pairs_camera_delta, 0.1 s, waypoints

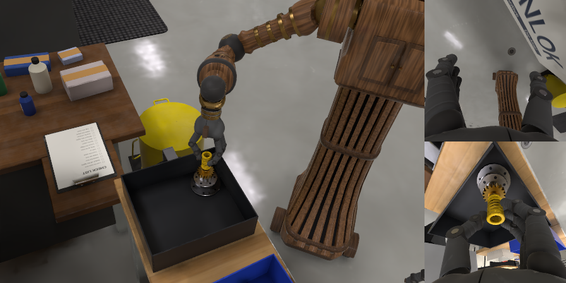R -18 48 1292, -9 85 52, 97 20 -16, 27, tips 0 -23 145, 23 18 146, 0 22 147, -23 17 146. L 581 379 1042, -5 68 73, -94 -29 20, 126, tips 0 76 145, 23 -74 147, 0 -74 147, -23 -74 147. Camera 1125, 5 -68 -73

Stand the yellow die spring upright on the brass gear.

R: position x=+0 y=+4 z=+4 rotation rx=+0.1 ry=+0.5 rz=+0.3 grip=-15 thumb thumb_x=+0 thumb_y=+1 thumb_z=+0 index index_x=+0 index_y=-1 index_z=+0 middle middle_x=+0 middle_y=-2 middle_z=-1 ring ring_x=+0 ring_y=+0 ring_z=-1 | L: position x=+0 y=+0 z=+0 rotation rx=+0.0 ry=+0.0 rz=+0.0
